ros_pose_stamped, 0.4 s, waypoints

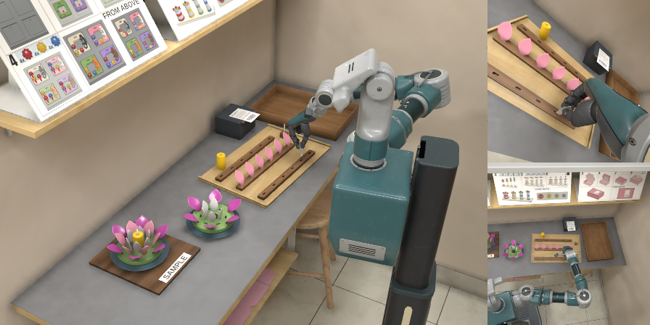R 310 -528 82, -13 4 -99, 95 -26 -14, 0, tips 15 40 123, 23 51 125, 5 51 124, -10 43 56, -22 42 51. Base. Camera -10 1113 1125, 25 -79 -56, -95 -30 0
pose: {position: {x: 0.3095, y: -0.5281, z: 0.0818}, orientation: {x: -0.794, y: -0.604, z: 0.040, w: 0.056}}
gripper: {position: 0.0000}
thumb: {thumb_x: 0.0146, thumb_y: 0.0400, thumb_z: 0.1233}
index: {index_x: 0.0228, index_y: 0.0511, index_z: 0.1254}
middle: {middle_x: 0.0048, middle_y: 0.0513, middle_z: 0.1243}
ring: {ring_x: -0.0100, ring_y: 0.0433, ring_z: 0.0556}
little: {little_x: -0.0220, little_y: 0.0424, little_z: 0.0507}
base: {forward: 0.0000, left: 0.0000, turn_left: 0.000}

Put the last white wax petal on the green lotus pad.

pose: {position: {x: 0.3111, y: -0.5238, z: 0.1102}, orientation: {x: -0.778, y: -0.624, z: 0.041, w: 0.056}}
thumb: {thumb_x: 0.0172, thumb_y: 0.0583, thumb_z: 0.1152}
index: {index_x: 0.0212, index_y: 0.0408, index_z: 0.1205}
middle: {middle_x: 0.0050, middle_y: 0.0434, middle_z: 0.1200}
ring: {ring_x: -0.0101, ring_y: 0.0436, ring_z: 0.0554}
little: {little_x: -0.0216, little_y: 0.0424, little_z: 0.0507}
base: {forward: -0.0001, left: -0.0001, turn_left: 0.000}
